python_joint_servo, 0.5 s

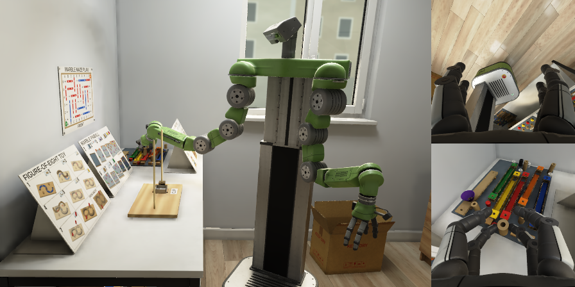R joints 86 14 30 61 -15 -73 153, 1 -856 886, -46 -68 -57, -83 56 0, 35, tips 18 -26 147, 18 26 146, -18 16 149, -18 -17 149. L joints 50 -26 26 111 123 144 -131, 246 397 752, 0 0 -100, 91 -41 0, 126, tips 18 74 147, 18 -74 147, -18 -74 147, -18 74 147. Torso joints 660. Base. Camera 1482 398 1350, -87 -45 -22, -47 88 4
right.servo_j([1.496, 0.246, 0.529, 1.056, -0.265, -1.269, 2.677])
right.gripper.move(0.035)
right.move_thumb(0.018, -0.026, 0.147)
right.move_index(0.018, 0.026, 0.146)
right.move_middle(-0.018, 0.016, 0.149)
right.move_ring(-0.018, -0.017, 0.149)
left.servo_j([0.879, -0.456, 0.455, 1.938, 2.145, 2.515, -2.293])
left.gripper.move(0.126)
left.move_thumb(0.018, 0.074, 0.147)
left.move_index(0.018, -0.074, 0.147)
left.move_middle(-0.018, -0.074, 0.147)
left.move_ring(-0.018, 0.074, 0.147)
torso.move(0.660)
base.move(0.000, 0.000, 0.000)

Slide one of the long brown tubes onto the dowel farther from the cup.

right.servo_j([1.396, -0.062, 0.787, 1.393, 0.066, -1.452, 2.364])
right.gripper.move(0.036)
right.move_thumb(0.018, -0.025, 0.146)
right.move_index(0.018, 0.026, 0.147)
right.move_middle(-0.018, 0.003, 0.145)
right.move_ring(-0.018, -0.004, 0.145)
left.servo_j([0.878, -0.457, 0.455, 1.939, 2.145, 2.516, -2.293])
